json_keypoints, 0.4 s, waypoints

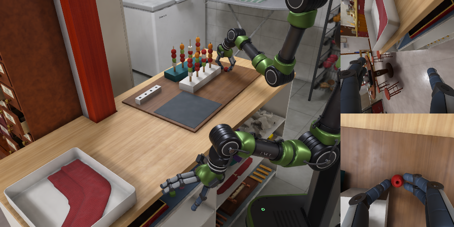R 303 -662 37, -12 -18 -98, -88 47 2, 27, tips 0 -23 145, 12 21 146, -12 21 146. L 593 352 102, 78 20 -60, -58 -15 -80, 126, tips 0 75 145, 12 -74 147, -12 -74 147. Base. Camera 581 1011 861, 3 -83 -56, -100 0 -6
{"right": {"points": [316.6, -640.5, 153.9, 323.3, -672.7, 36.2, 282.0, -650.6, 37.1], "thumb": [0.0, -22.7, 145.1], "index": [11.5, 21.2, 146.3], "middle": [-11.5, 21.2, 146.2]}, "left": {"points": [499.5, 328.4, 174.1, 550.5, 341.2, 43.8, 635.0, 363.0, 161.0], "thumb": [0.0, 75.2, 145.4], "index": [11.5, -74.1, 146.5], "middle": [-11.5, -74.1, 146.5]}, "base": [0.0, 0.0, 0.000]}

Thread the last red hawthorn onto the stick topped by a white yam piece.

{"right": {"points": [316.6, -640.5, 154.0, 318.7, -670.3, 36.4, 286.5, -653.1, 37.1], "thumb": [0.0, -18.9, 145.1], "index": [11.5, 16.1, 146.3], "middle": [-11.5, 15.0, 146.3]}}
